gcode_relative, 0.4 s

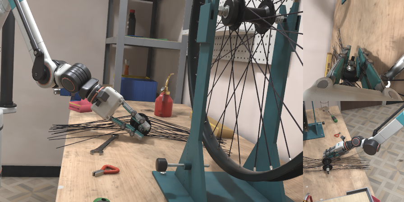R 779 123 39, 77 37 -53, -42 -34 -84, 23. Camera 1302 -673 275, -52 84 -15, 84 54 10

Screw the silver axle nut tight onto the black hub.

G91 G1 X-1.0 Y-1.5 Z-1.0 A4.0 B-4.9 C-0.4 S0.2
